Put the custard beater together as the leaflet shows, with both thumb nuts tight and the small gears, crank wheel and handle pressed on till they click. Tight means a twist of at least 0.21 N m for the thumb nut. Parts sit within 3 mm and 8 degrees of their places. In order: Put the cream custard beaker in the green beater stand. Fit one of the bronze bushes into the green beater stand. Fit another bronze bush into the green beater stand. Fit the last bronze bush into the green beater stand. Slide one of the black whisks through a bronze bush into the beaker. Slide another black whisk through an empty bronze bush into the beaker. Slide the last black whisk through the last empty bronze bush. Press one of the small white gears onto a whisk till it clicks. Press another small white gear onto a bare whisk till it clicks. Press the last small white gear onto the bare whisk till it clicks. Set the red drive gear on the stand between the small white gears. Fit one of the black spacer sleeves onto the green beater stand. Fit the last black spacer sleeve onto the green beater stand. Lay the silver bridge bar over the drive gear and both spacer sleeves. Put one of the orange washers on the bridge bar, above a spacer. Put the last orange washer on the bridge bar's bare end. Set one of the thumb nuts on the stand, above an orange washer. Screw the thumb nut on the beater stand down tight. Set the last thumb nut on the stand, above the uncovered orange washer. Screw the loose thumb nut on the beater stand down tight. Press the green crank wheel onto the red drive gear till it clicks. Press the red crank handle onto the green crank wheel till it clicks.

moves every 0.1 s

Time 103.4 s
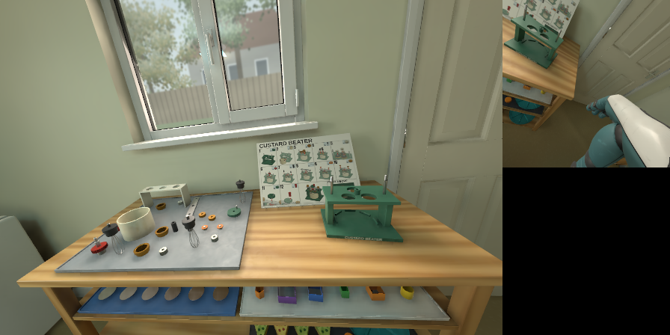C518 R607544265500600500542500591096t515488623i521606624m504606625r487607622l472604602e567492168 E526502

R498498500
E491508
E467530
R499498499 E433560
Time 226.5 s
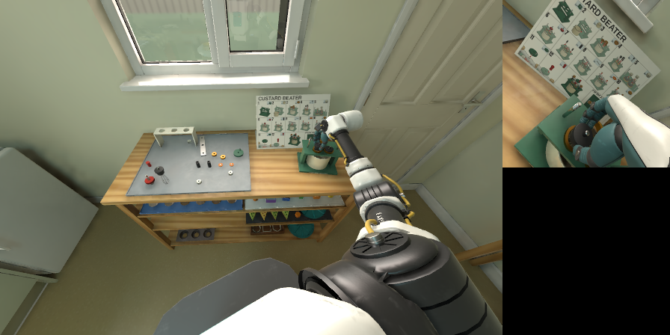C549 R578636409501600500487501599033t515522625i524570626m506570625r490542556l478542551e578597305 E475548

R499508498
R499505499
R499504499
hold
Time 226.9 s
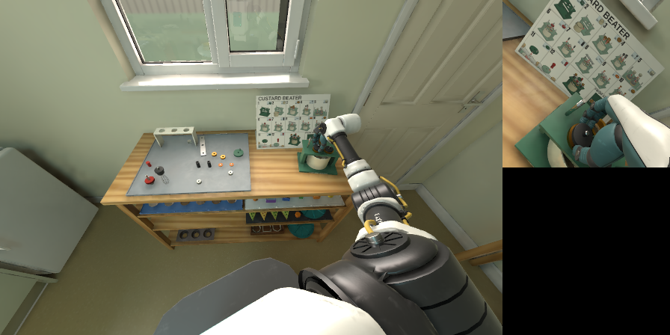C549 R578638409501600500487500599033t515521625i524570626m506569625r490542556l478542551e577598305 E475548

hold
Rt501512498i500494499m499495499r500501500
Rt500504500i500498500m500498500
Rt500499500i500501500m500501500r500499500
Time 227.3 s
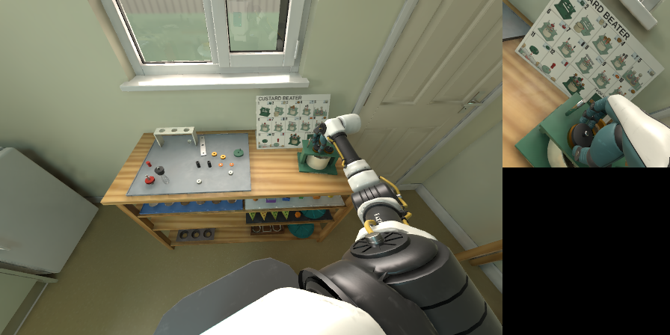C549 R578638410501600500487500599034t515520625i524570626m506569625r490543556l478542551e577598306 E475548

R500500498t500497500i499503500m500504500r500499500
Rt500496499i500506499m500506500
Rt500496499i500507500m500509501r500500503l500499504
Rt500498500i500504500r500499503l500499503
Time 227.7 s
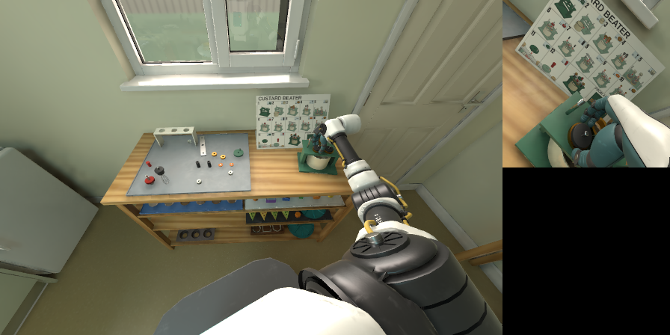C549 R578639409501600500487500599045t515516624i524576625m506577625r490541558l478541553e577598305 E475548

Rm500502500r500499507l501498506
R499496499t500501500l500499503
R498488499l500500503
R498478499r500500502l500500502
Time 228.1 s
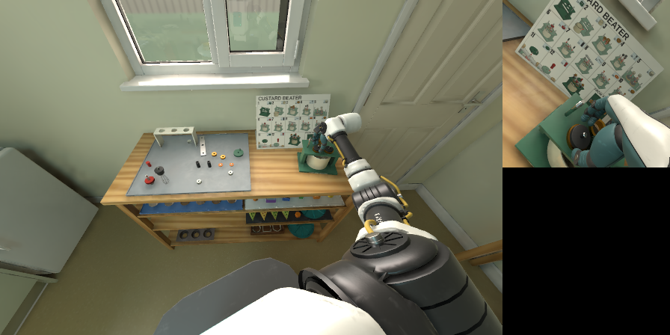C549 R578636409501600500487501599045t515516624i524577625m506577625r490540564l478540557e577598305 E475548

R494468495500499499500r500500502
R487465488500498500500r500500502
R474476478500496500500l501500501
R462490470500496500500
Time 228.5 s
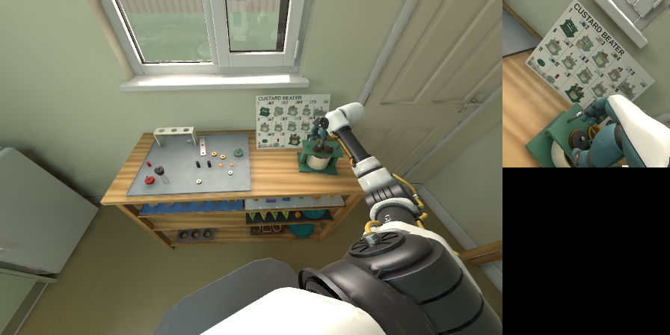C549 R570626403502600500483500599045t515517624i524576625m506577625r490540566l479539559e583595303 E475548

R453500470500496500500
R449503475500496501500
R446504483499496501500
R445504489499495501500
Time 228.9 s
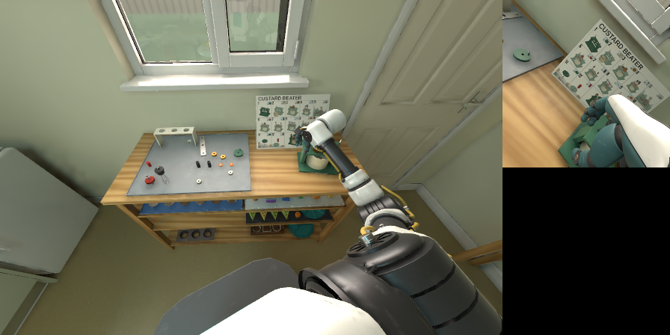C549 R549627394501600500478500598045t515517624i524576625m506577625r490540566l479540559e581602298 E475548

R445504495499495501500
R449504500500496500500
R456502503500497500500
R466501504500498500500
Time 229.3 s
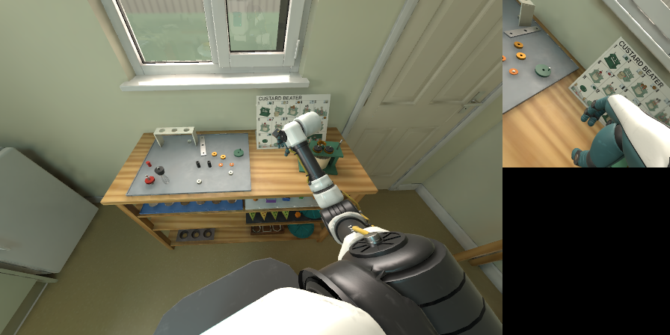C549 R530629395501600500473500596045t515517624i524576625m506577625r490540566l479540559e560614301 E475548

R482500503
R493499501500499500500
hold
R500498498
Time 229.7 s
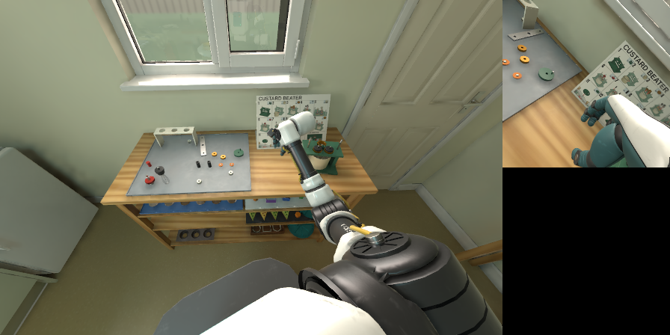C549 R527630395501600500472501596045t515517624i524576625m506577625r490540566l479540559e553615303 E475548

hold
B501501503
B504506513
B509512528
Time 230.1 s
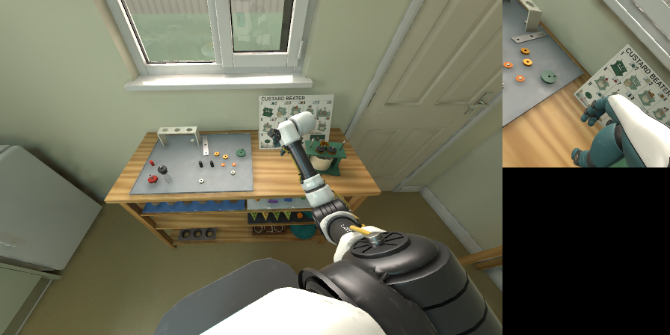C549 R526629395501600500472500596045t515517624i524576625m506577625r490540566l479540559e553615302 E475548

B513518542
B516523554
B519528563
B521531570
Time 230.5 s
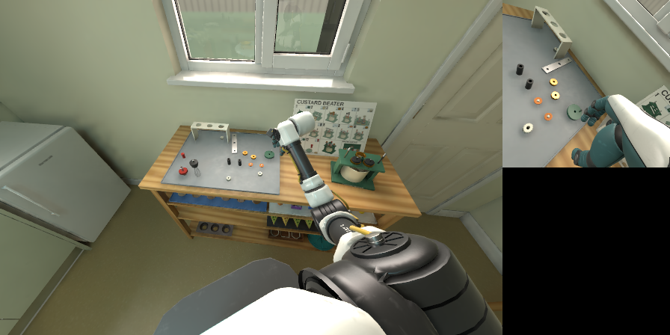C549 R526629395501600500472500596045t515517624i524576625m506577625r490540566l479540559e556615300 E475548

B521533574
B520532572
B520530569
B519528564
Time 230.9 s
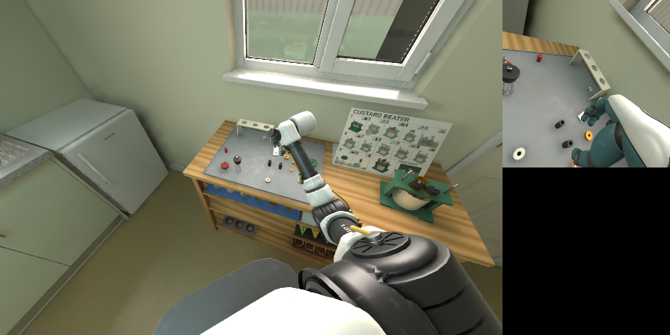C549 R527629395501600500472501596045t515517624i524576625m506577625r490540566l479540559e557615300 E475548

B516523553
B512518542
B508512529
B504505513
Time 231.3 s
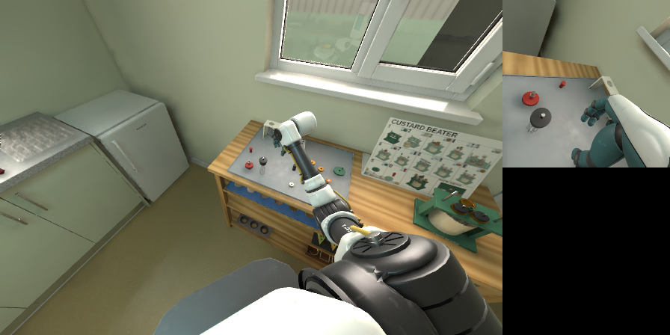C549 R528629395501600500472501596045t515517624i524576625m506577625r490540566l479540559e557615302 E475548

hold
hold
hold
hold
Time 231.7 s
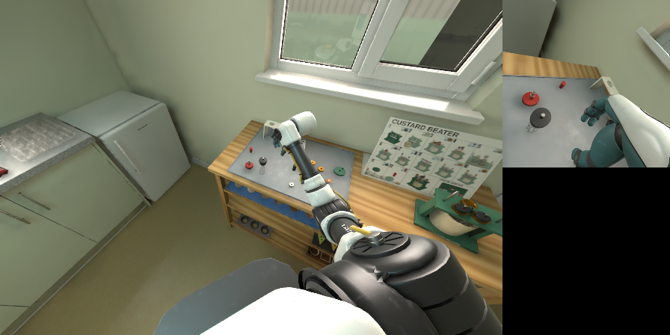C549 R527630395501600500472501596045t515517624i524576625m506577625r490540566l479540559e553615303 E475548

hold
hold
hold
hold
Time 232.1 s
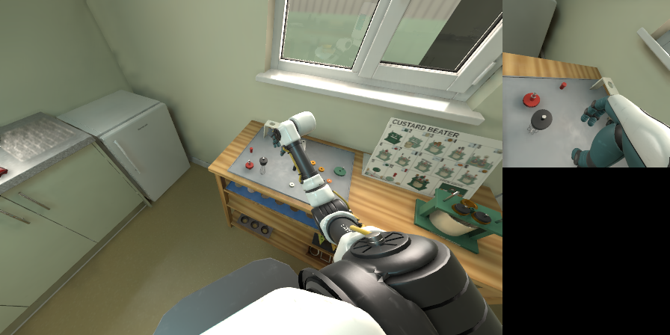C549 R527629395501600500472501596045t515517624i524576625m506577625r490540566l479540559e554615303 E475548

R490497497500499500500t500497500i500504500m500503500
R479496494500498500500
R469495492500498500500
R466496490500498500500
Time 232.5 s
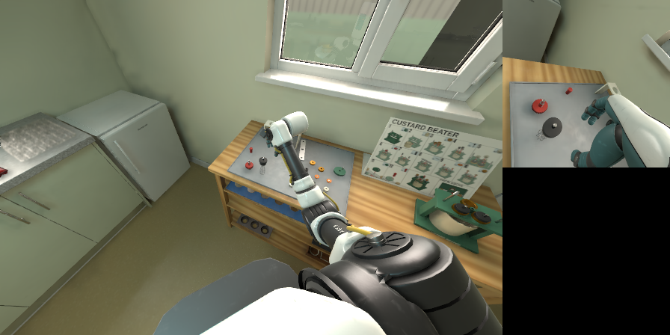C549 R518629393501600500469501595051t515514624i524580625m506580625r490540566l479540559e546617303 E475548

R469500491500497500500
R475504492
R487508495500499500500
R495510497500499500500
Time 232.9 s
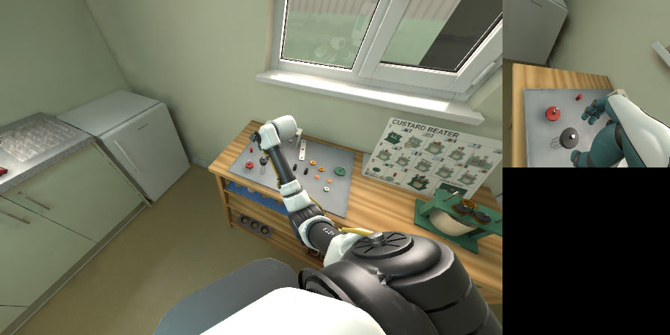C549 R510631391501600500467501594051t515514624i524580625m506580625r490540566l479540559e537620301 E475548

R500507499
R499502499
hold
hold
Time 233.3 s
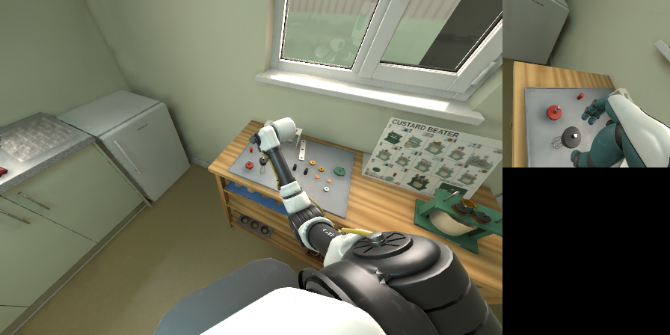C549 R510633391501600499466501594051t515514624i524580625m506580625r490540566l479540559e537620300 E475548

hold
R499506500
R498514501
R498518500
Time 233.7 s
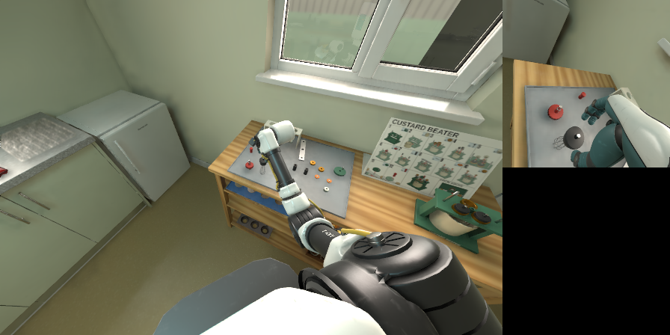C549 R509637392501600499466501594051t515514624i524580625m506580625r490540566l479540559e536621299 E475548

R499516499
R499513498
R499509498
R500504499
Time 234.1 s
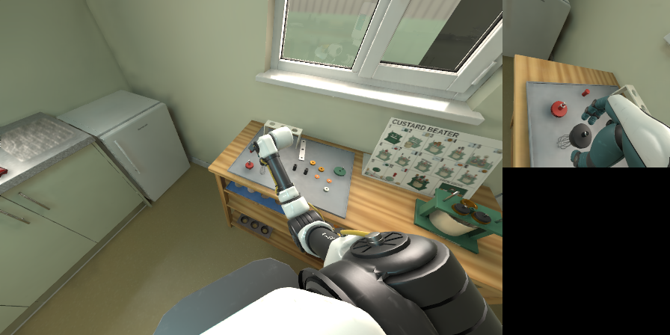C549 R509643392501600499466501594051t515514624i524580625m506580625r490540566l479540559e536622297 E475548

hold
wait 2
R499498498t500506500i500495500m500495500
hold
Ri500495500m500495500
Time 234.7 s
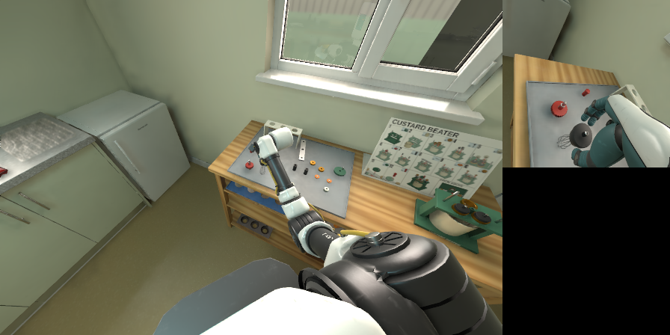C549 R509643392501600500466501594044t515518624i524577625m506576625r490540566l479540559e536622297 E475548

Rt500504500i500495500m500495500
Rt500504500i500495500m500495500
Rt500504500i500495500m500495500
Rt500499500i500497500m500495500
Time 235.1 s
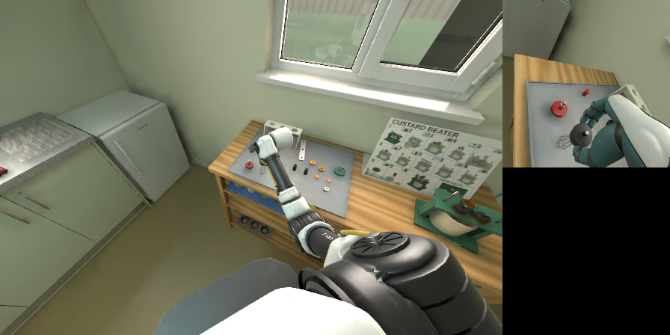C549 R509643392501600500466501594036t515521625i524572626m506571625r490540566l479540559e536622297 E475548

Rt500504499m500499499
Rt500510498i499496499m500498499r500500498l500500499
Rt501517497i499495499m500496499r500500497l500500497
Ri499494498m500494498
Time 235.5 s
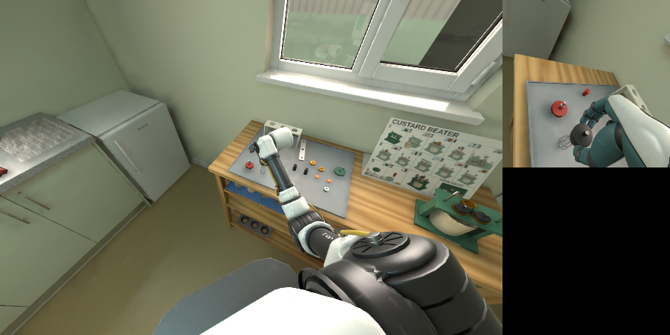C549 R509643392501600499466501594034t515522624i524571626m506571625r490540564l479540558e536622297 E475548

Ri499492498m500493498r500500497
Ri499491498m500492498r500500497l501501498
Rl501501498
Rr500500497l501501498
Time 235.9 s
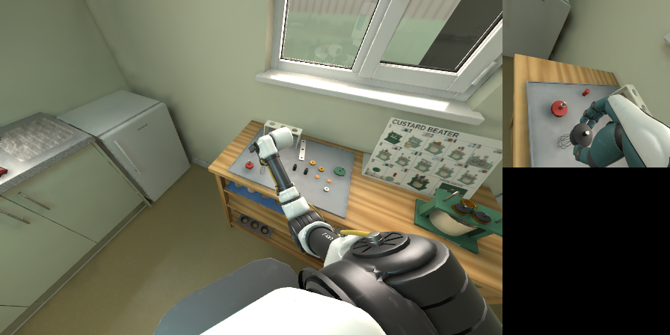C549 R509643391501600499466501594033t515522624i524571625m506570625r490540561l479540555e536622297 E475548

R500497499t502515497l500500498
R499490499r500501497l500500498
R500481500500499499500
R504472505500494499500r500501498l500501498
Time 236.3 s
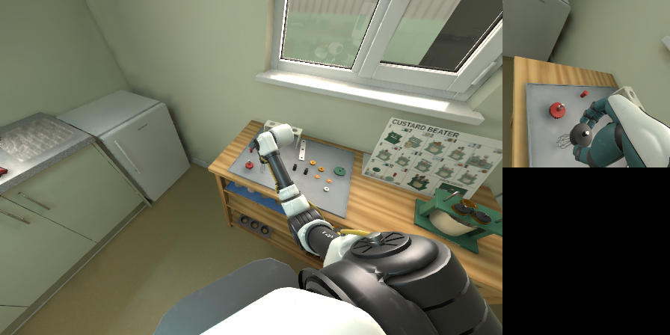C549 R509638392501600499465501594033t515522624i524571625m506570625r490541558l479541552e536621298 E475548

R509466510500489500500
R516463517500485500500
R521463522500483500500r499501499
R523462524500482501500
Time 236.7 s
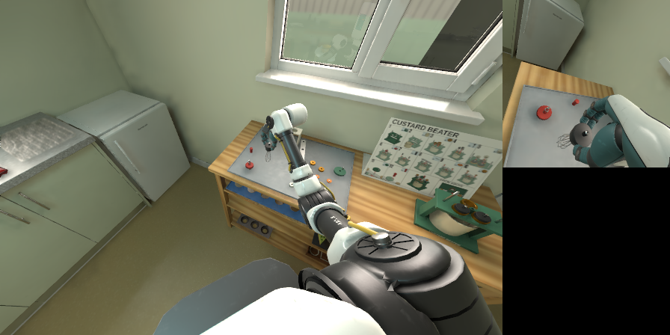C549 R515626399502600500448501585033t515522624i524571625m506570625r490542557l478541551e544612309 E475548

R522462524500482501500
R521463523500482500500
R520464522500483500500
R517469518500486500500
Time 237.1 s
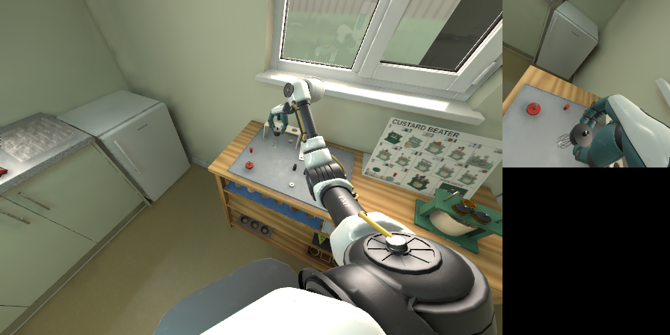C549 R525610410501600499426501567033t515522624i524571625m506570625r490542556l478542551e547596322 E475548

R514475514500489500500
R507486506500494500500
R503493501501498500500
R500497498
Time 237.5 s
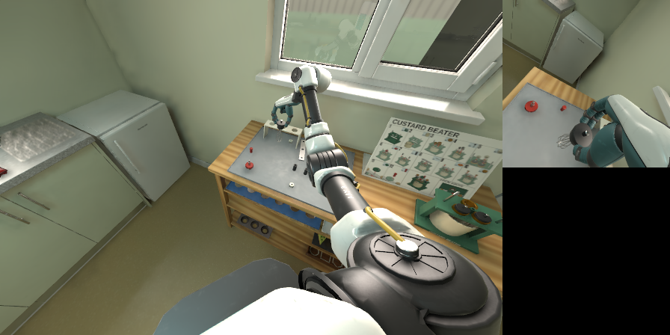C549 R528605413501600500421501561033t515522624i524571625m506570625r490542556l478542551e547587327 E475548

hold
hold
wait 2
R499499498
hold
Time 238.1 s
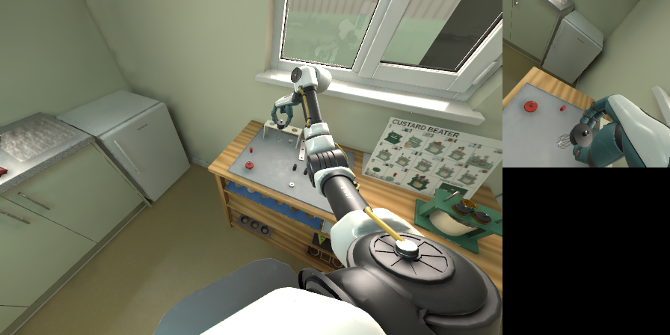C549 R528605413501600500421501562033t515522624i524571625m506570625r490542556l478542551e547587327 E475548

hold
hold
B500499498
B498495494
B496490487
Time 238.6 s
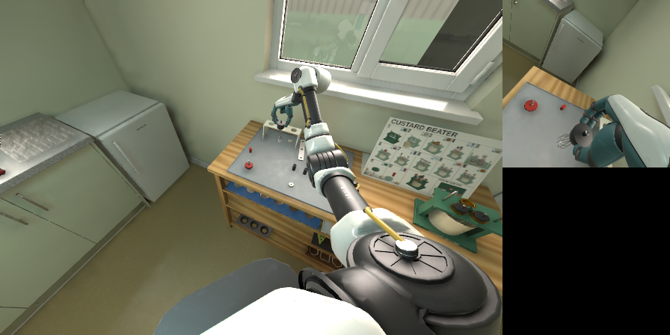C549 R528606413502600500421501562033t515522624i524571625m506570625r490542556l478542551e548587327 E475548

B494484479
R503498498500500501500 B493479472
B491474466
B489470460
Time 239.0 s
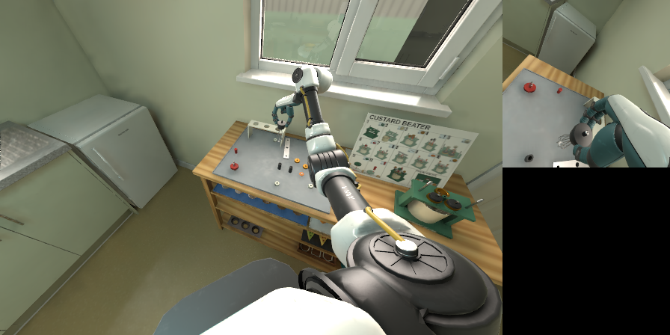C549 R529606413501600500421501562033t515522624i524571625m506570625r490542556l478542551e548587326 E475548

B487466455
B486464451
B484461448
B483459445
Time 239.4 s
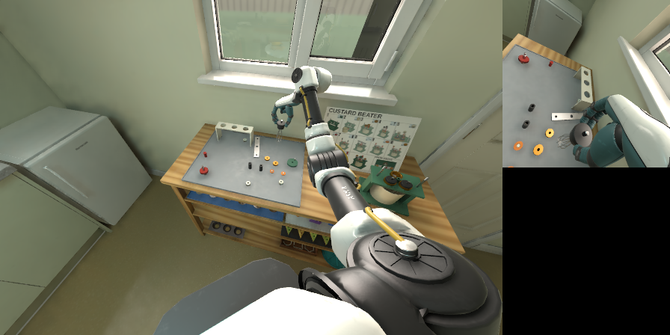C549 R528606413501600500421501562033t515522624i524571625m506570625r490542556l478542551e548587326 E475548

B484458444
B484457443
B483458444
B484460446
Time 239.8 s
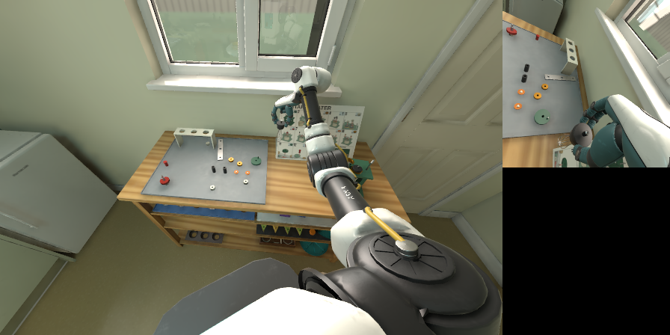C549 R528606413501600500421501561033t515522624i524571625m506570625r490542556l478542551e547587326 E475548

B485462448
B486464451
B487467456
B489470461
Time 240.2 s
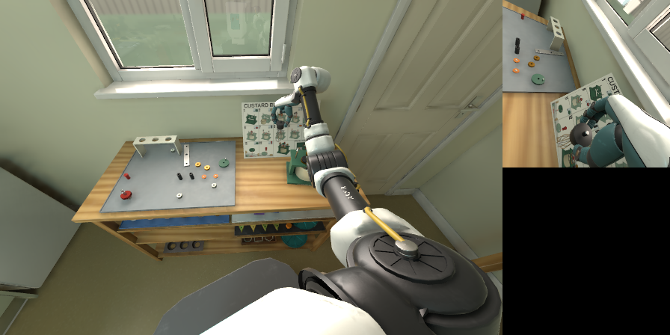C549 R527605413501600500421501561033t515522624i524571625m506570625r490542556l478542551e546587326 E475548

B491475467
B493480473
B495486481
B497491488
